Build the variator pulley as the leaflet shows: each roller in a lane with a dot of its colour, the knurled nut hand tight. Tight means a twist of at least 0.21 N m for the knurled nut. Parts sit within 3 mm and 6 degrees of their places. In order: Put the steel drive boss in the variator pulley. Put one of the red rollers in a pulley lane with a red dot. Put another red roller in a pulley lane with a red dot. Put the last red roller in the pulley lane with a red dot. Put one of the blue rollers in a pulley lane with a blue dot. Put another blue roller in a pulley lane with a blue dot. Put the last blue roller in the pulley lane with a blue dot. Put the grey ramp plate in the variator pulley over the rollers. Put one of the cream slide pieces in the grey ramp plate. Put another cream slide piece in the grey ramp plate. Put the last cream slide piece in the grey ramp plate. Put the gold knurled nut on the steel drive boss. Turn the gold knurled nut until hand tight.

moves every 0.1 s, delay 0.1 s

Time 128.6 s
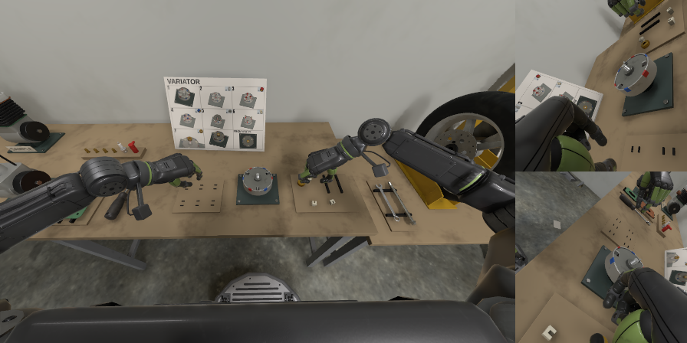C551 R553618331499600500400499491019t517523606i517571608m506543574r490540566l479539560e620569276 L450609332507595531419524446008t515469624i515437625m506456574r490460566l479461560e369569255 E499551

R537526491500483499500e505501491
R533525492500485499500e503501494
R524520493500489500500e501502497
R515513495500493500500
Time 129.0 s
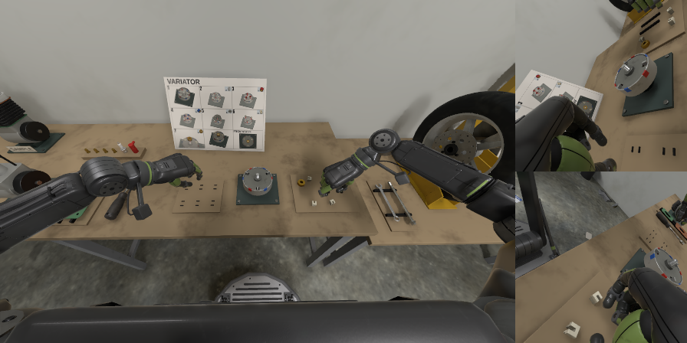C551 R566628328500600500405500470019t517523606i517571608m506543574r490540566l479539560e621570273 L450609332507595531419524446008t515469624i515437625m506456574r490460566l479461560e369569255 E499551

R508506497500496499500
hold
R500499499
hold
hold
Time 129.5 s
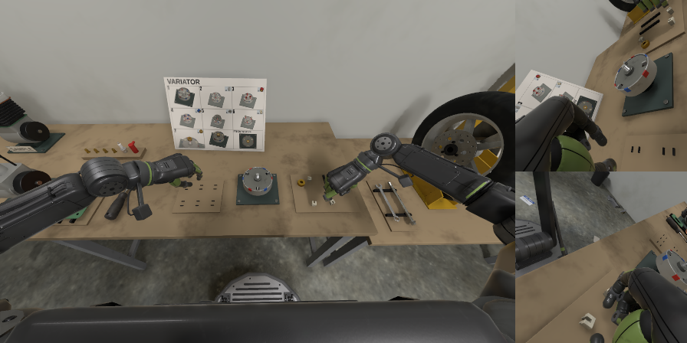C551 R569631327500600500406500465019t517523606i517571608m506543574r490540566l479539560e621570273 L450609332507595531419524446008t515469624i515437625m506456574r490460566l479461560e369569255 E499551

hold
hold
R499499499
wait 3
R499506497500502500500t500502500i500498500
R498514496500504500500t501505499i501496499m500500498r500500498l500500498
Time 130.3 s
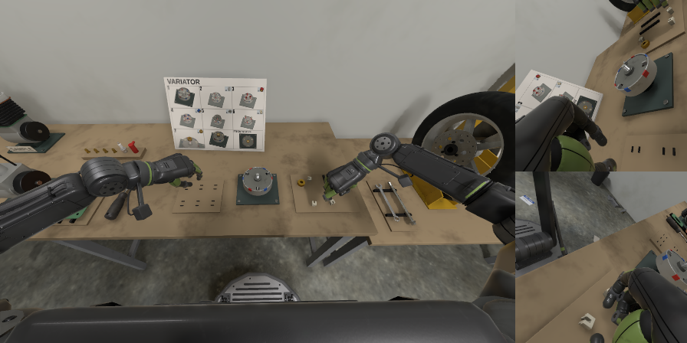C551 R569631327500600500406500466019t517523606i517571608m506543574r490540566l479539560e621571273 L450609332507595531419524446008t515469624i515437625m506456574r490460566l479461560e369569255 E499551

R498517496t500502500i500498500m499500500r500499500l500501500
R499515498t500504499i500496499m500500498r500500498l500501499
R500508500t500499501i500501501m500500501r500500501l500500501
hold
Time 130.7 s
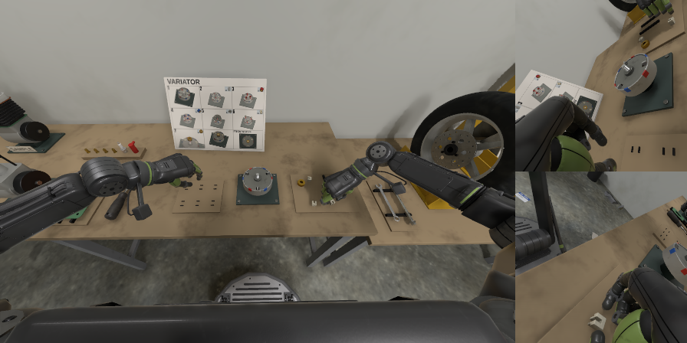C551 R568638326500600500405500469013t517527606i517567607m506543573r490540565l479540559e621573272 L450609332507595531419524446008t515469624i515437625m506456574r490460566l479461560e369569255 E499551

R500499499
Rt500499500
Rt500505500i500495500
hold
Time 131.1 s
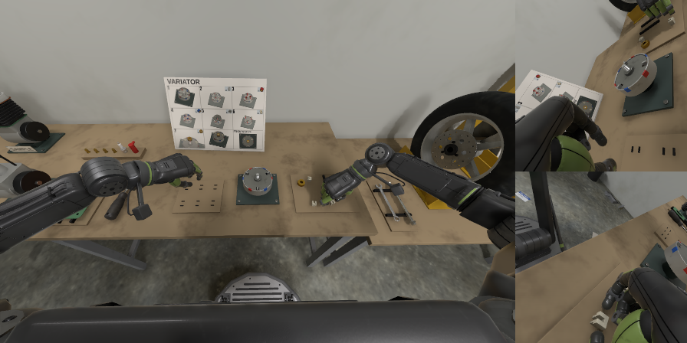C551 R568639326500600500405500469016t517525607i517569608m506543574r490540566l479539560e621573272 L450609332507595531419524446008t515469624i515437625m506456574r490460566l479461560e369569255 E499551

Ri500495500
Ri501495500
Ri501495500
Rt501501500i501495500
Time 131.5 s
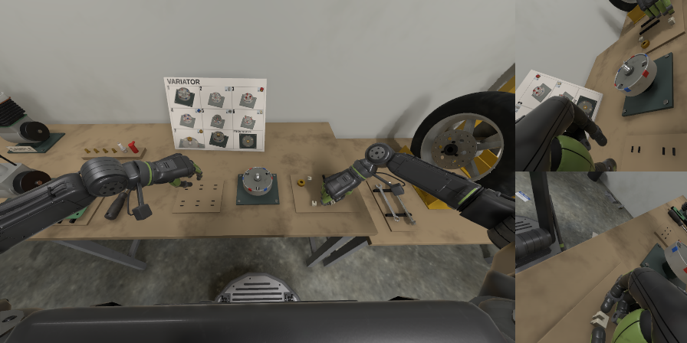C551 R568639326500600500405500469008t517530607i518563608m506543574r490540566l479539560e621573272 L450609332507595531419524446008t515469624i515437625m506456574r490460566l479461560e369569255 E499551

Rt500503500i500495500
Rt500504500i500495500
Rt500501499i500498499
Rt501504497i501496496m500500498r500500498l500500498
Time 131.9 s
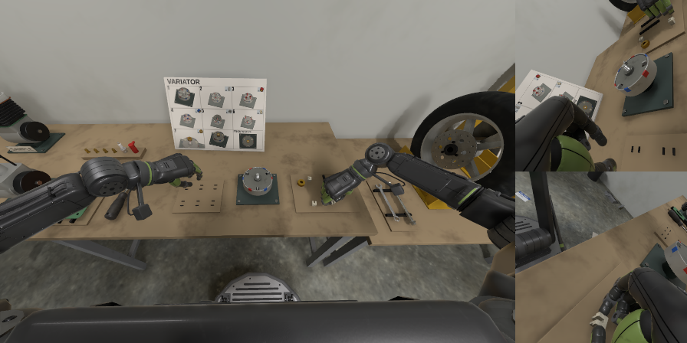C551 R568639326500600500405500469004t517532608i518558609m506543574r490540566l479539560e621573272 L450609332507595531419524446008t515469624i515437625m506456574r490460566l479461560e369569255 E499551

Rt501507496i501493495m500500497r500500497l501500497
Rt501507496m500500497
Rt500507497i501491496m500500497r500500497l501501497
Ri502491496m500500497r500500497
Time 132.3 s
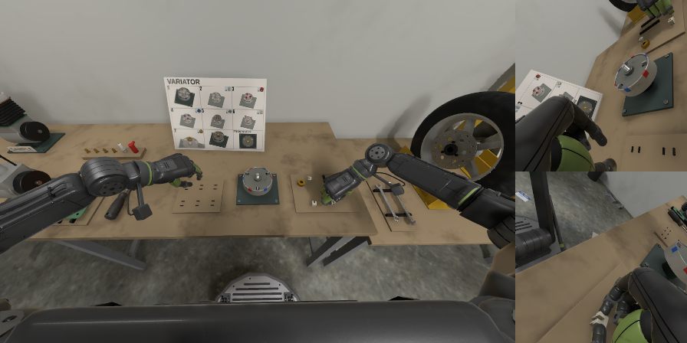C551 R568639326500600500405500469002t518533606i518558608m506543571r490540563l479539557e621573272 L450609332507595531419524446008t515469624i515437625m506456574r490460566l479461560e369569255 E499551

R500497499m500500497l500500498
R500489499m500500497r500500497l500500498
R498479499500501500500
R488471500500502500500i501491495m500500497r500501497l500501498
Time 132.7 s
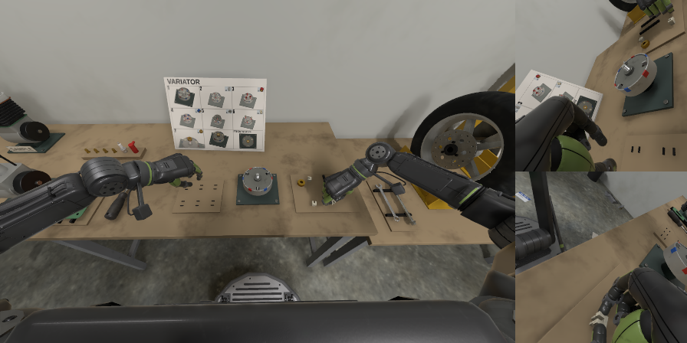C551 R568636326500600500405500469002t518533606i519558608m506543567r490540560l479540554e622572272 L450609332507595531419524446008t515469624i515437625m506456574r490460566l479461560e369569255 E499551

R477468501500503500500
R468468502500504500500
R462470503500506500500m500501498r500501499l500501498
R457475504500506500500e489497519
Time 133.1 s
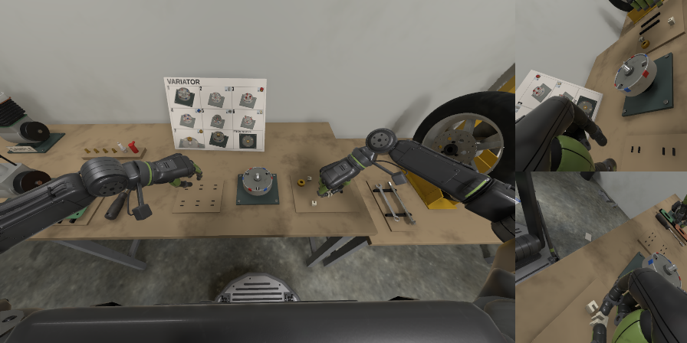C551 R557622327500600500403500474002t518534606i518558608m506544565r490541558l478541552e620570277 L450609332507595531419524446008t515469624i515437625m506456574r490460566l479461560e369569255 E499551

R455480504500506501500e486498522
R453485503500507500500m500501499r499501499
R452489503500507500500
R451494504500507501500
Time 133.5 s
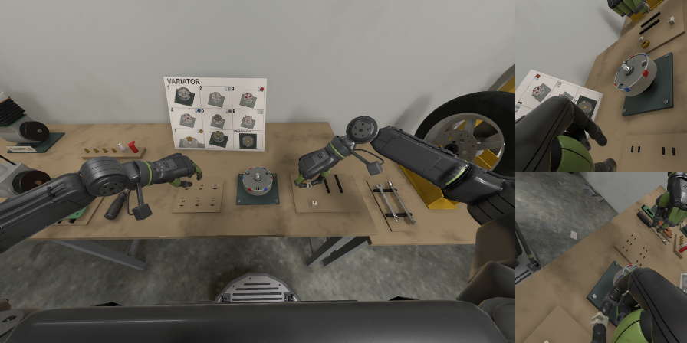C551 R536614330501600500401500484003t518534606i518558608m506545563r490542556l478542551e612570287 L450609332507595531419524446008t515469624i515437625m506456574r490460566l479461560e369569255 E499551

R451498504501507501500
R451501504501507500500
R452502504500507500500e469503523
R457503504500506501500e472502519
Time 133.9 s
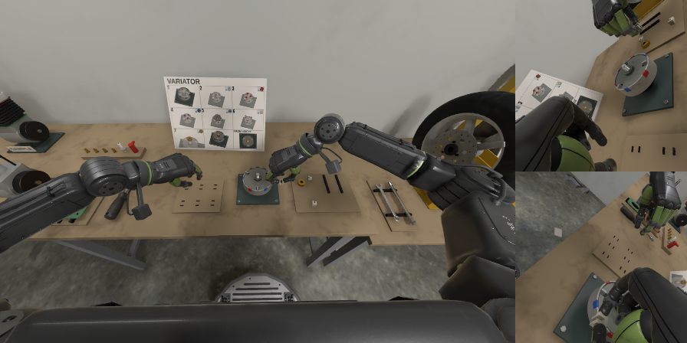C551 R514614332501600499400501495003t518534606i518558608m506545563r490542556l478542551e599572298 L450609332507595531419524446008t515469624i515437625m506456574r490460566l479461560e370569255 E499551

R464505503501505501500
R480510501
R494513500
R501509499
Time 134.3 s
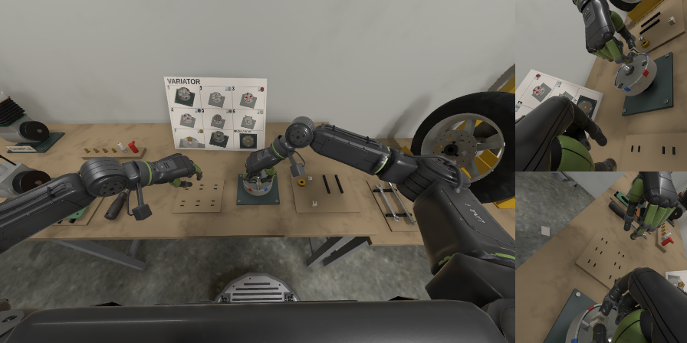C551 R502617334500600500400500500003t518534606i518558608m506545563r490542556l478542551e592574302 L450609332507595531419524446008t515469624i515437625m506456574r490460566l479461560e370569255 E499551

hold
hold
R500499499500501500500
hold
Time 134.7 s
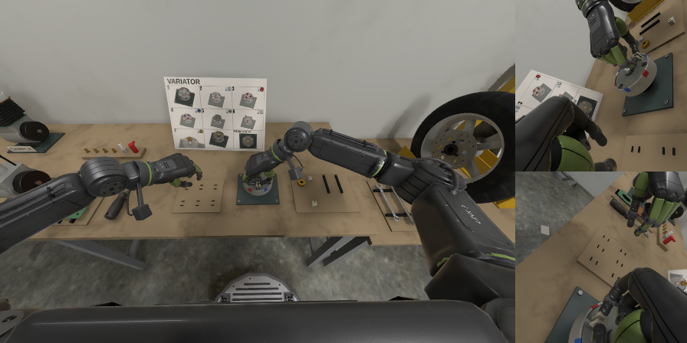C551 R502620334500600500400500501003t518534606i518558608m506545563r490542556l478542551e592575302 L450609332507595531419524446008t515469624i515437625m506456574r490460566l479461560e370569255 E499551

R501499499
hold
hold
R502499499
hold
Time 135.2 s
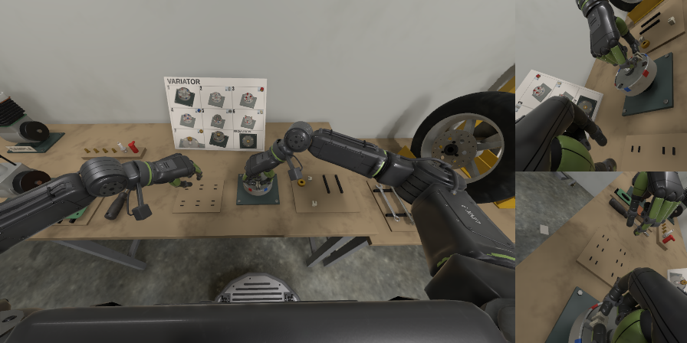C551 R502620334500600500400500501003t518534606i518558608m506545563r490542556l478542551e592575302 L450609332507595531419524446008t515469624i515437625m506456574r490460566l479461560e370569255 E499551

R502499499t500505498i502490494r500501499
hold
hold
hold
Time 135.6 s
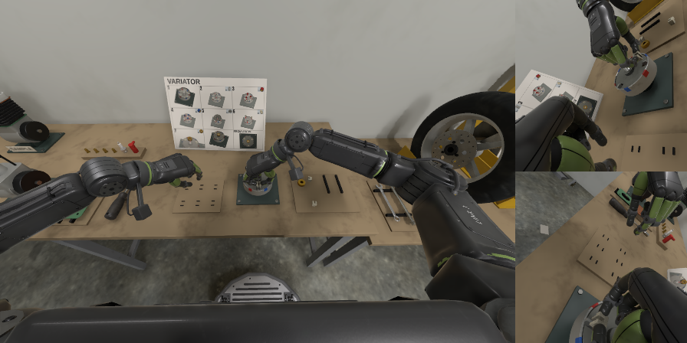C551 R502620334500600500400500501003t518533606i518558608m506545563r490543556l478542551e592575302 L450609332507595531419524446008t515469624i515437625m506456574r490460566l479461560e370569255 E499551

R500500499500499502500
R499502500501499505500
R499503500501499506500
R500503499
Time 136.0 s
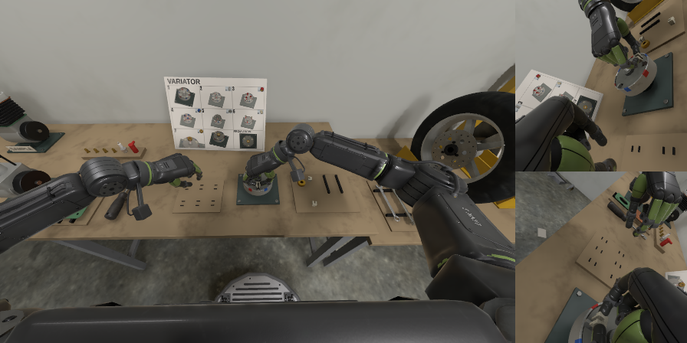C551 R501621334496600500400496500003t518533606i518558608m506545563r490543556l478542551e593577301 L450609332507595531419524446008t515469624i515437625m506456574r490460566l479461560e370569255 E499551

R501503499
R501504499500500501500
R501504499
R502504499
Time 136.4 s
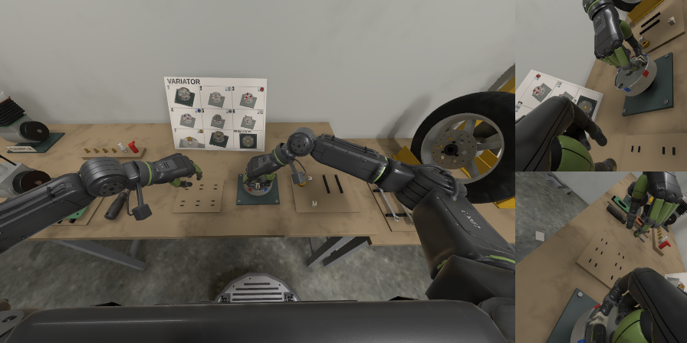C551 R501623334493600500400493500003t518533606i518558608m506545563r490543556l478542551e594579299 L450609332507595531419524446008t515469624i515437625m506456574r490460566l479461560e370569255 E499551

R501504499
R501503499
R501503499
R501504500
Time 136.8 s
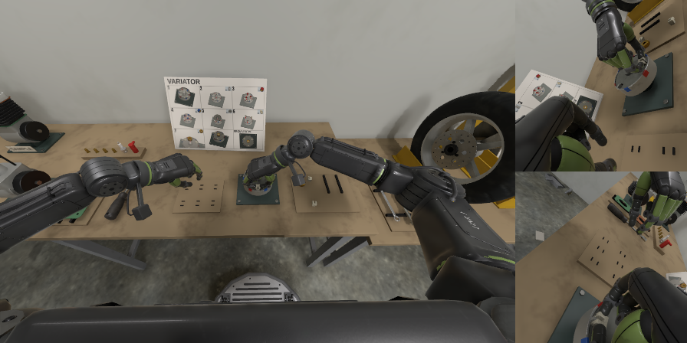C551 R501624334493600501400493500003t518533606i518558608m506545563r490543556l478542551e593579299 L450609332507595531419524446008t515469624i515437625m506456574r490460566l479461560e370569255 E499551

R501503500
R501501499
hold
R501500499
hold
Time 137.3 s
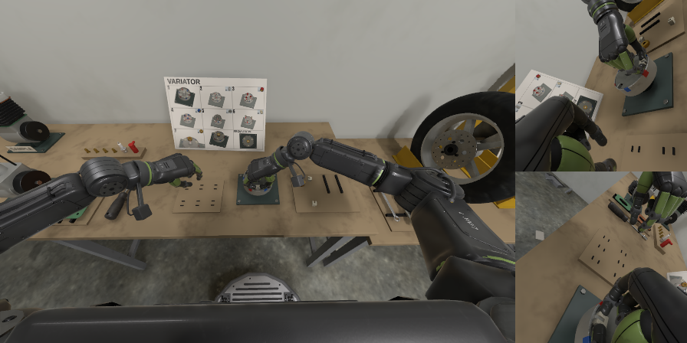C551 R501625334493600501400493500003t518533606i518558608m506545563r490543556l478542551e593580299 L450609332507595531419524446008t515469624i515437625m506456574r490460566l479461560e370569255 E499551

Rt500503499i501493496
Rt500501500i500498499
Rt500498500i500501500
Rt500496501i500504500
Rt500493501i499508500m500500501r500500501l500500501
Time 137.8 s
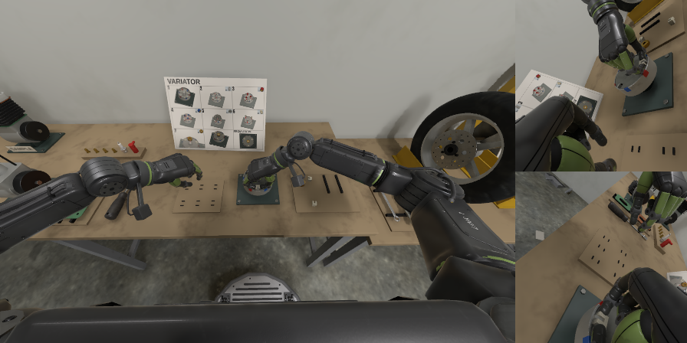C551 R501625334493600501400493500006t517532606i518560608m506545563r490543556l478542551e593580299 L450609332507595531419524446008t515469624i515437625m506456574r490460566l479461560e370569255 E499551

Rt500492502i499508500m500499505r500498504l500499503
Rm500498507r500499504l501497504
Rt500494500i500501499m500498508r500498506l500499504
R502500499i500499499m500500506r500499505l500499503
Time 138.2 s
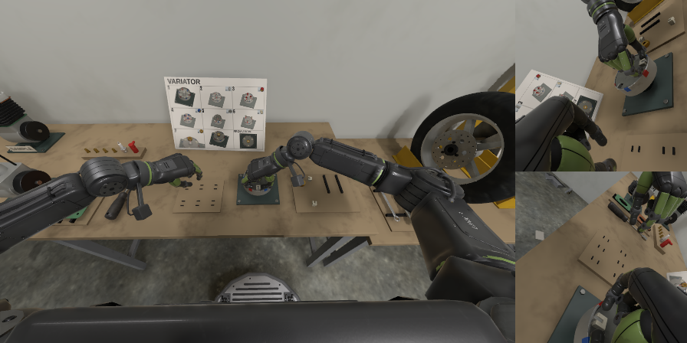C551 R501625334493600501400493500014t517527606i517568608m506544568r490541559l478539554e593580299 L450609332507595531419524446008t515469624i515437625m506456574r490460566l479461560e370569255 E499551

R503496499t500496500m500500504r500500504l500500502
R503490499i500499500r500500502l501500502
R501481498t500501500m500500502r500500502
R506476497500501500500t500505499l501500502
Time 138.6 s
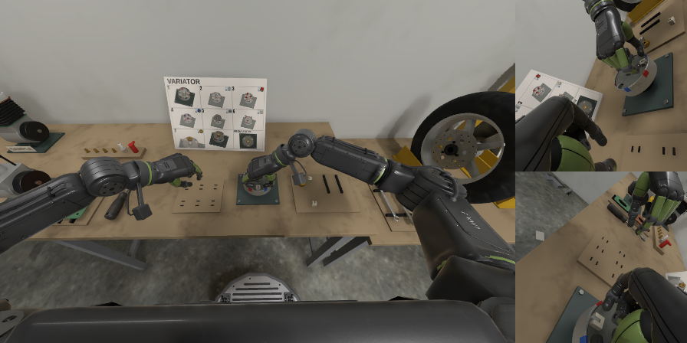C551 R502621334493600501400493500017t517523606i517566608m506543574r490541564l479540557e594578299 L450609332507595531419524446008t515469624i515437625m506456574r490460566l479461560e370569255 E499551

R522477496500502499500t500505500r500500502l500500502
R538481494500503498500
R547487492500504498500l500500501e536487477
R551492492500505499500e537486472
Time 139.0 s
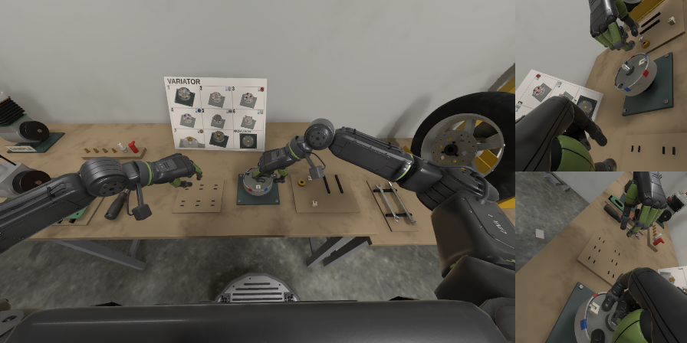C551 R516613331495600501400495505012t517528606i517566608m506543574r490541566l478539559e606573293 L450609332507595531419524446008t515469624i515437625m506456574r490460566l479461560e370569255 E499551

R551500492499505498500
R550508492499505498500
R546517492499504498500
R542524493499504498500
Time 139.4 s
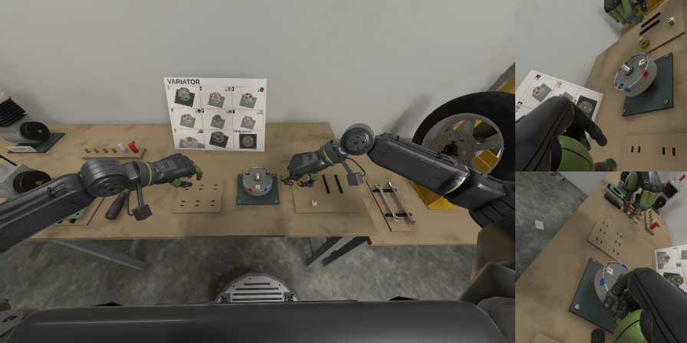C551 R538617328498600501401498512012t517528606i517566608m506543574r490541566l478539559e619570278 L450609332507595531419524446008t515469624i515437625m506456574r490460566l479461560e369569255 E499551

R536530494499503498500
R530530495500503499500
R521523496
R513514497500501499500
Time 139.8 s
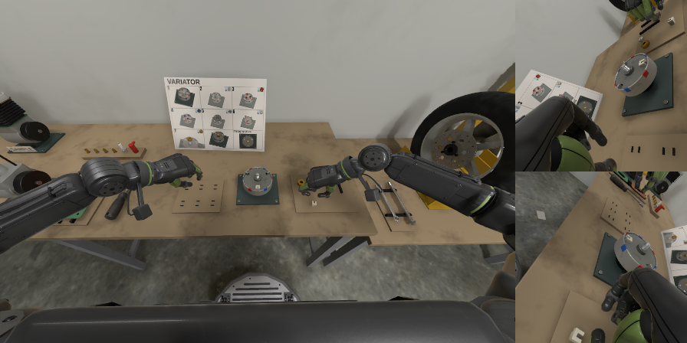C551 R550628326499600500401499516012t517528606i517566608m506543574r490541566l478539559e623570270 L450609332507595531419524446008t515469624i515437625m506456574r490460566l479461560e369569255 E499551

R506506498
hold
hold
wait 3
R498499500
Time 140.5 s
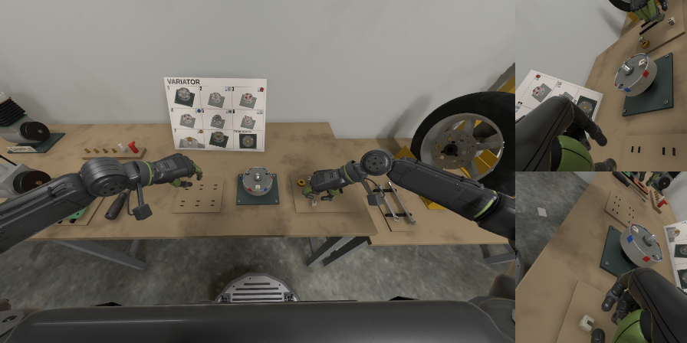C551 R553631325500600500401500517012t517528606i517566608m506543574r490541566l478539559e624570268 L450609332507595531419524446008t515469624i515437625m506456574r490460566l479461560e369569255 E499551

hold
hold
R500507498t500497500i500503500
R499515497500499500500
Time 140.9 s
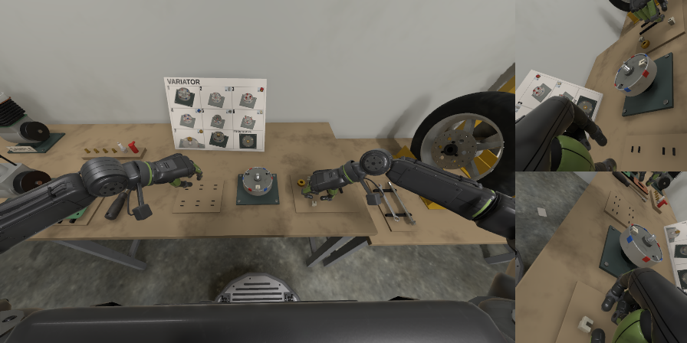C551 R552632325500600500401500517013t517527606i517567608m506543574r490541566l478539559e624571268 L450609332507595531419524446008t515469624i515437625m506456574r490460566l479461560e369569255 E499551

R499517497
R500514498
R500508499
hold
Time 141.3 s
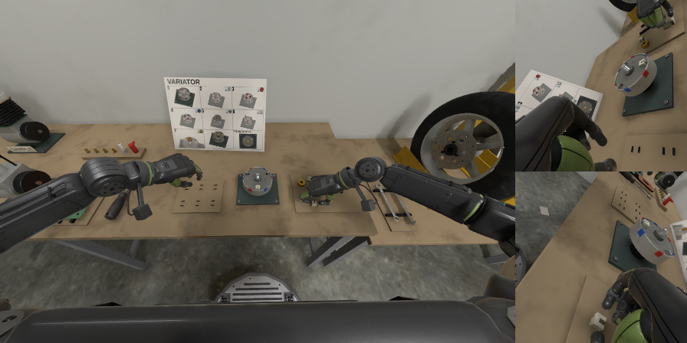C551 R552638325500600500401500516016t517525606i517569608m506544575r490541566l478539559e623574268 L450609332507595531419524446008t515469624i515437625m506456574r490460566l479461560e369569255 E499551

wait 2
Rt500505500i500495500
hold
Ri500495500
Ri500495500
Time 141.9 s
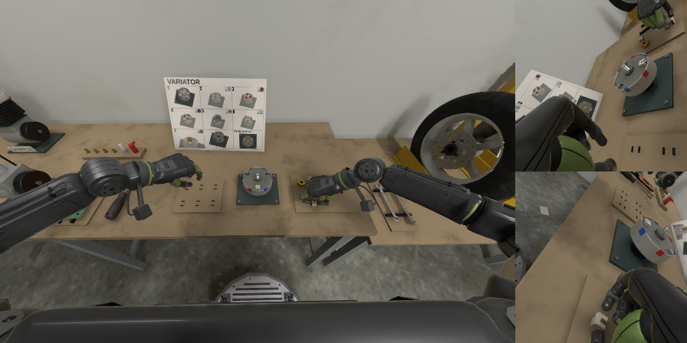C551 R552638325500600500401500516010t517529606i517565608m506543575r490541566l478539559e623574268 L450609332507595531419524446008t515469624i515437625m506456574r490460566l479461560e369569255 E499551

Rt500501500i500495500
Rt500501500i500495500
Rt500503500i500495500
Rt500504500i500495500
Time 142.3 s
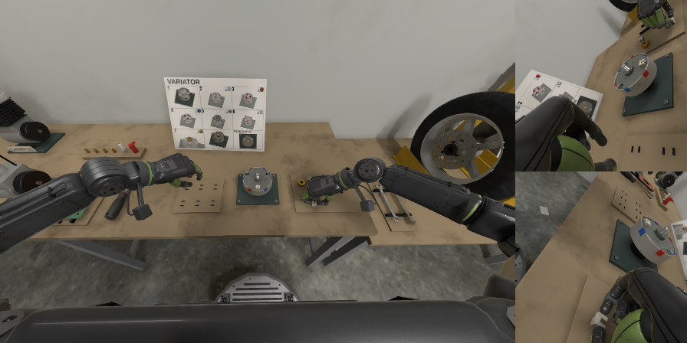C551 R552638325500600500401500516006t517531606i518560608m506543575r490541566l478539559e623574268 L450609332507595531419524446008t515469624i515437625m506456574r490460566l479461560e369569255 E499551

Rt500499500i500499499
Rt501502498i501497497m500500499r500500499
Rt501505497i501494496m500500497r500500497l501500497
Rt501508496i501493496
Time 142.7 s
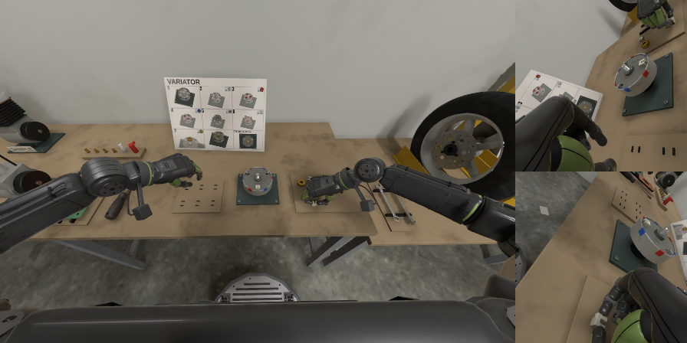C551 R552638325500600500401500516004t518532606i518558607m506544574r490541566l478539559e623574268 L450609332507595531419524446008t515469624i515437625m506456574r490460566l479461560e369569255 E499551

Rt500506497m500500497r500500497
Rt500507497i501492496m500500497r500500497l501500498
R500493499i502491496m500500497l500500498
R500483499m500500497r500500497l500500498
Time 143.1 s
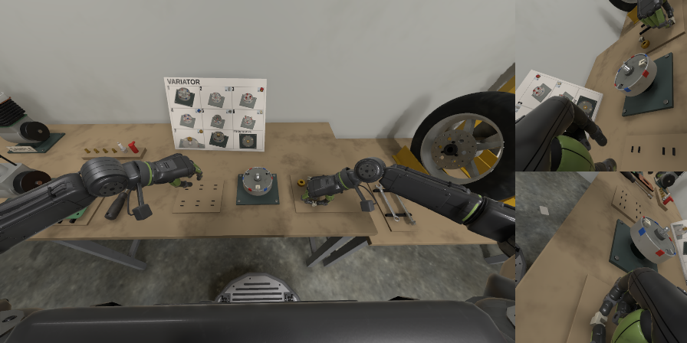C551 R552638325500600500401500516003t518533606i518559608m507544570r490540562l479539556e623573268 L450609332507595531419524446008t515469624i515437625m506456574r490460566l479461560e369569255 E499551

R495472503500503500500m500500497r500500497l500500498e503488503
R485465508500509500500
R476462513500515500500m500500497r500501497l500501498
R469463517500519500500
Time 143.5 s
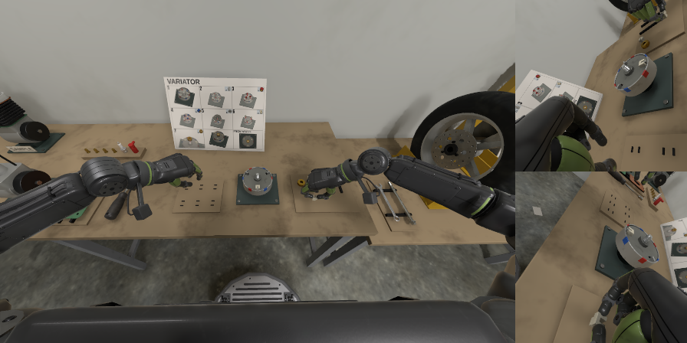C551 R547625328500600500403500525003t518533606i519558608m507544567r490540559l479540553e622569272 L450609332507595531419524446008t515469624i515437625m506456574r490460566l479461560e369569255 E499551

R464469520500523500500m500500497
R460478523500526500500
R457487524500528501500m500501498r500501499l500501499
R455495525500529501500
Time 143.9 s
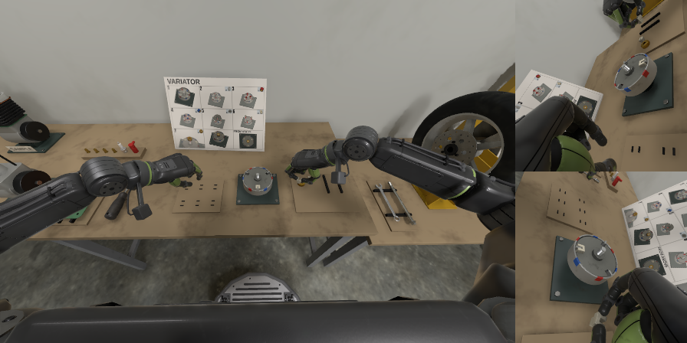C551 R531614338500600499418501557003t518533606i519558608m507544563r490541557l478540552e613570286 L450609332507595531419524446008t515469624i515437625m506456574r490460566l479461560e369569255 E499551

R457501524501528500500
R460504523501526500500r499501499
R472507516501519500500
R487513507500510500500
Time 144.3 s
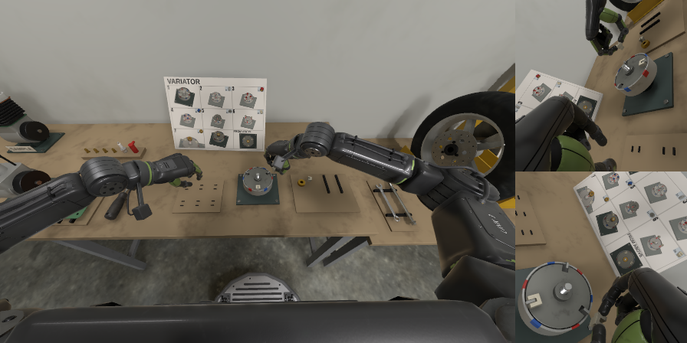C551 R513615349500600500447500585004t518533606i519558608m507545563r490542556l478541551e596576299 L450609332507595531419524446008t515469624i515437625m506456574r490460566l479461560e370569255 E499551

R498514501
R501507499
hold
hold
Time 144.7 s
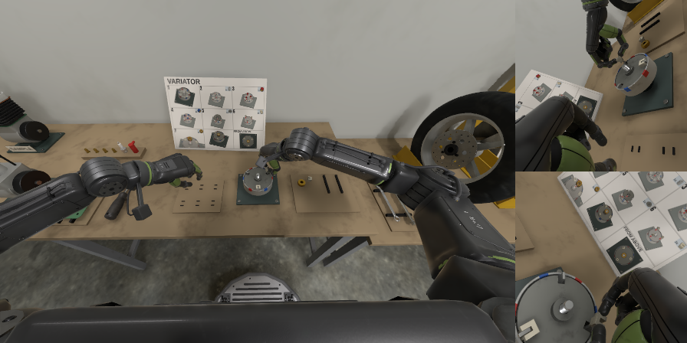C551 R511619350500600500451500587004t518533606i519558608m507545563r489543556l478541551e594578299 L450609332507595531419524446008t515469624i515437625m506456574r490460566l479461560e369569255 E499551

hold
hold
hold
R502499499
hold
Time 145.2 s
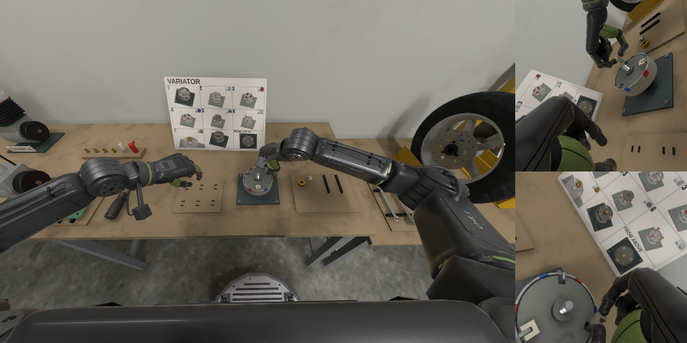C551 R511619350500600500451500587004t518533606i519558608m507545563r489543556l478541551e594578299 L450609332507595531419524446008t515469624i515437625m506456574r490460566l479461560e370569255 E499551

hold
hold
R501501498501501501500
R502502498502503501500
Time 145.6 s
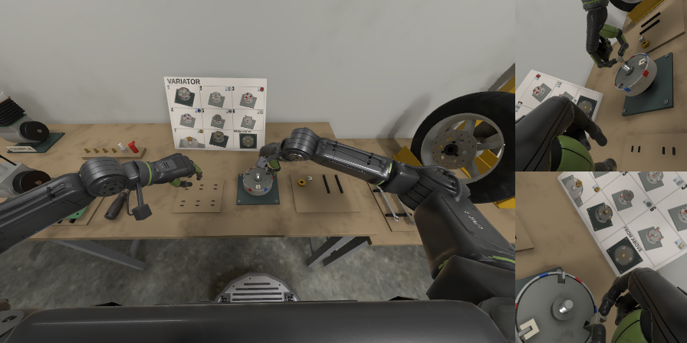C551 R512619350499600500452500588004t518533606i519558608m507545563r489543556l478541551e595579299 L450609332507595531419524446008t515469624i515437625m506456574r490460566l479461560e370569255 E499551

R502503498
R501504498
R501504499
R501504500
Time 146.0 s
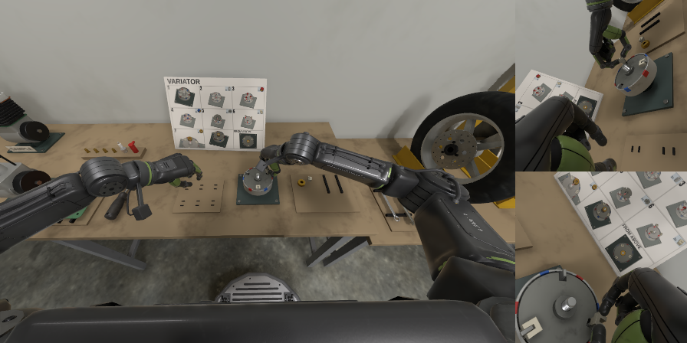C551 R512621349499600501454499589004t518533606i519558608m507545563r489543556l478541551e595580298 L450609332507595531419524446008t515469624i515437625m506456574r490460566l479461560e370569255 E499551

R501504500500501500500
R501504499
R501503499
R501504499
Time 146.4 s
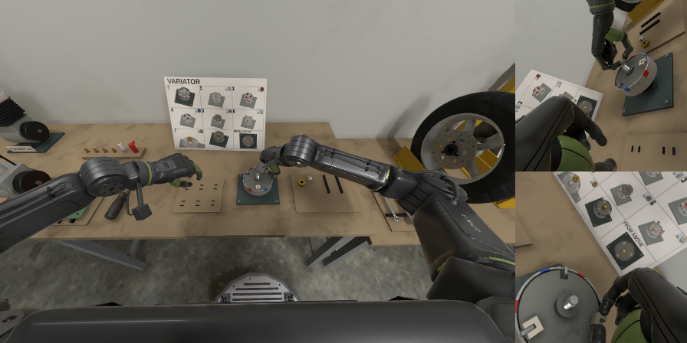C551 R512623350499600501454499589004t518533606i519558608m507545563r489543556l478541551e595581298 L450609332507595531419524446008t515469624i515437625m506456574r490460566l479461560e370569255 E499551

R501504499e501499500
R501503499
R501502499
hold
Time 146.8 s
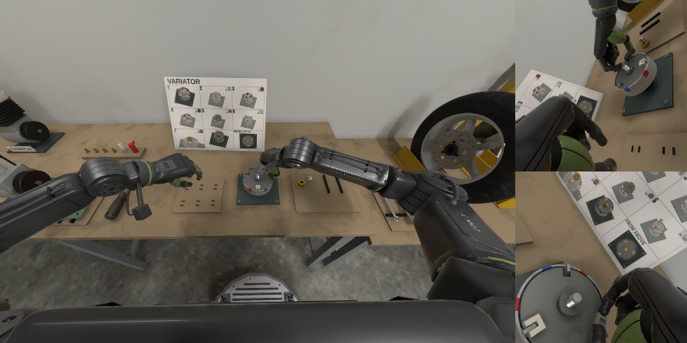C551 R512625350499600501454498589004t518533606i519558608m507545563r489543556l478541551e595581298 L450609332507595531419524446008t515469624i515437625m506456574r490460566l479461560e370569255 E499551

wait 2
Rt501506497i501493496
Rt500502499i500497499
Rt500499500i500501500
Rt500497500i500503500
Rt500495500i500505499
Rt500493501i499508499m500499505r500498503l501498502
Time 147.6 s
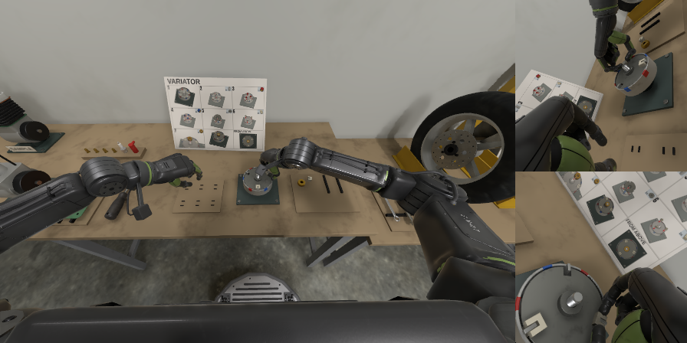C551 R512625350499600501454499589007t518531606i519561608m507545563r489543556l478541551e595581298 L450609332507595531419524446008t515469624i515437625m506456574r490460566l479461560e370569255 E499551

Rt500497500i499505500m500499506r500498506l501498506
Rm500500506r501498506l500500504
Rt499500500i499500500m500500506r500500503l500499503
R501495499m500500505r500500502l500500502
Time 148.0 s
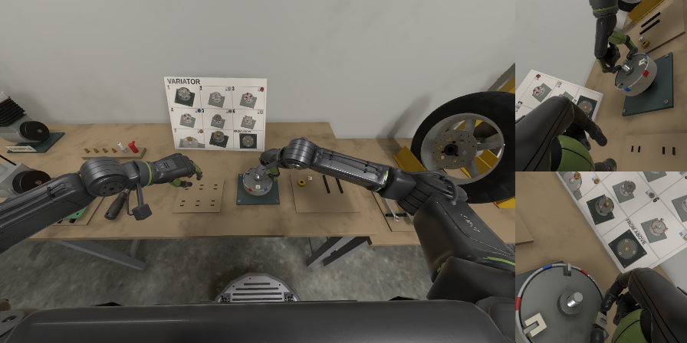C551 R512625350499600501454499589013t518527606i518567608m507544569r490540562l478540556e595581298 L450609332507595531419524446008t515469624i515437625m506456574r490460566l479461560e370569255 E499551

R502490499t499500500m500500504r500500502
R502484499r500500502l500500502
R502480499r500500502
R513479500500505500500r500500502l501500502
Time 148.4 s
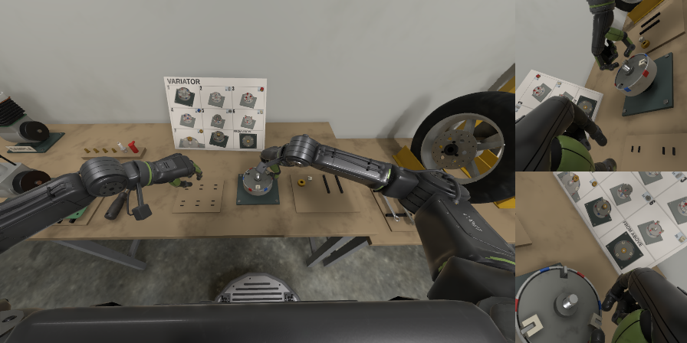C551 R512620349499600501454498589013t517527606i517566608m507544574r490540564l478539558e595578298 L450609332507595531419524446008t515469624i515437625m506456574r490460566l479461560e370569255 E499551

R526480502500512500500m500500501
R538484503500516500500
R544490503499519500500
R546499503499520500500e523494484
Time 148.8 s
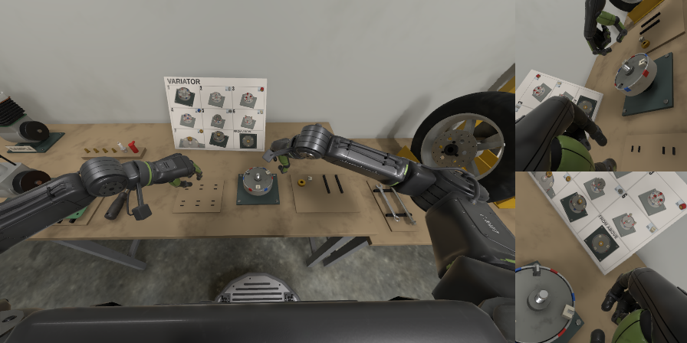C551 R522613350500600502468498595013t517527606i517566608m507544574r490540566l479539559e601576296 L450609332507595531419524446008t515469624i515437625m506456574r490460566l479461560e370569255 E499551

R545507503500520500500e521496483
R541517502500518500500
R536525502499516500500
R530528502499513500500
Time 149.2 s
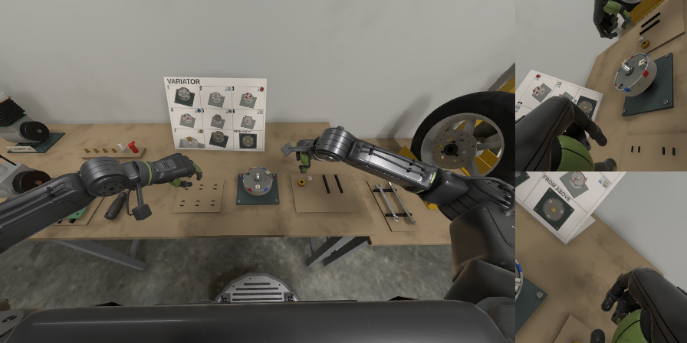C551 R543618351499600501501499600013t517527606i517566608m507544574r490540566l479539559e611576286 L450609332507595531419524446008t515469624i515437625m506456574r490460566l479461560e369569255 E499551

R524528502500510500500
R518523501500508499500
R512515500500506499500
R506507500
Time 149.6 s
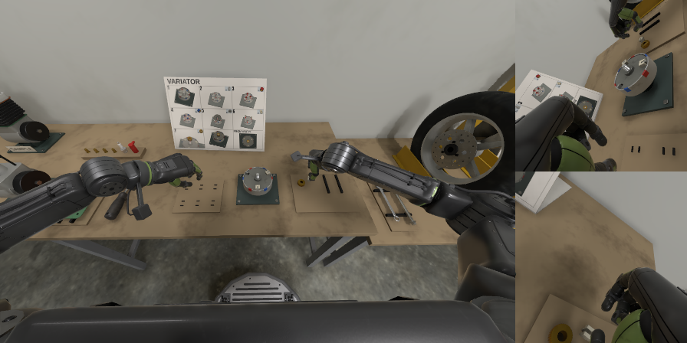C551 R553629352500600500514500599013t517527606i517566608m507544574r490540566l479539559e612579283 L450609332507595531419524446008t515469624i515437625m506456574r490460566l479461560e369569255 E499551

hold
hold
R500499499
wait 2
R499499499
hold
